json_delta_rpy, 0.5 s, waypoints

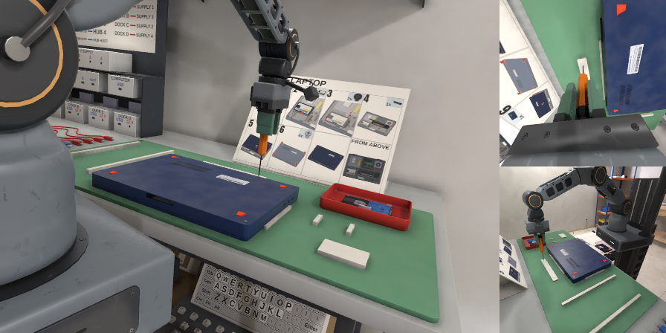R 635 120 137, 0 0 -100, -99 -17 0, 18. Base. Camera -10 -317 257, 78 57 -27, 61 -78 12

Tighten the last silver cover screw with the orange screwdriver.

{"arm": {"position": {"x": 0.0, "y": 0.0, "z": 10.0}, "grip": 0.10}, "base": {"forward": 0.3, "left": 0.0, "turn_left": 0.0}}
